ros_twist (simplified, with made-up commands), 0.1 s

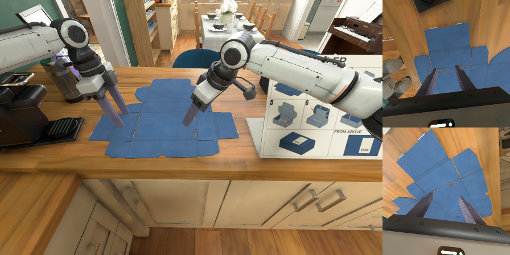R 571 -13 67, 25 33 -91, -79 61 1, 84. L 564 238 64, 0 -17 -99, 100 2 -1, 56. Base. Head 0 45. Camera 152 0 426, 71 0 -71, 0 -100 0

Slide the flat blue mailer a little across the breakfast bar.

right_twist: {linear: {x: 0.030, y: 0.007, z: -0.131}, angular: {x: 0.00, y: 0.00, z: 0.00}}
right_gripper: {position: 0.084}
left_twist: {linear: {x: 0.017, y: 0.000, z: -0.128}, angular: {x: 0.00, y: 0.00, z: 0.00}}
left_gripper: {position: 0.056}
cmd_vel: {linear: {x: 0.000, y: 0.000}, angular: {z: 0.00}}
head: {pan: 0.00, tilt: 0.00}
